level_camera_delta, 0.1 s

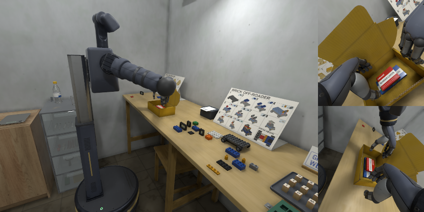R 43 355 1114, 0 100 0, -11 0 99, 36, tips 15 21 124, 21 72 125, 4 72 126, -13 73 121, -28 75 110. L 9 346 1279, 3 100 1, -93 3 -36, 70, tips 15 -4 124, 21 -89 125, 4 -89 125, -12 -90 122, -28 -91 109. Base. Camera 477, 1 32 95, 100 -3 0

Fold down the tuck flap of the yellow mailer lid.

R504507514500475500496t500501500i500501500m500501500r500500500l500500500 L498491503500503499501t500501500i500500500m500500500r500500500l500499500 B500500500
